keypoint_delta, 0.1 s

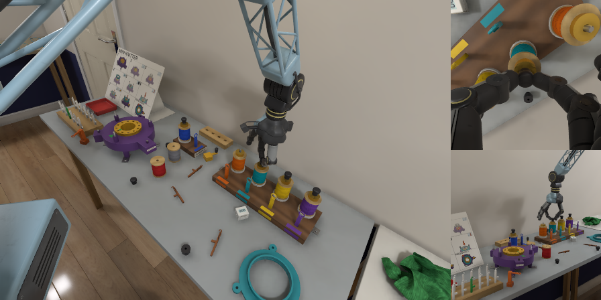R 173 500 586, 0 100 5, -14 -5 99, 15, tips 0 -20 174, 30 95 176, 0 17 177, -30 95 176. Base. Camera 645, 5 63 78, 100 -8 0

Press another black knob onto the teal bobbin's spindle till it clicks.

R499499501499500513503501485t500533483i500501499m500450467r500499501 B500500500
